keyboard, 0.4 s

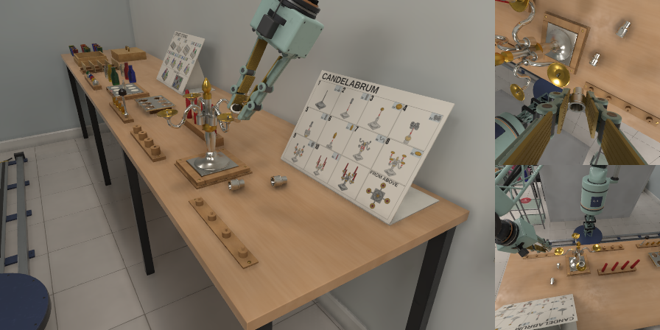R -17 256 817, -48 87 9, 58 39 -71, 29. Base. Camera 507, -1 45 89, 100 2 0

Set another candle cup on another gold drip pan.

> a22 r2 w59 k21 e5 x29
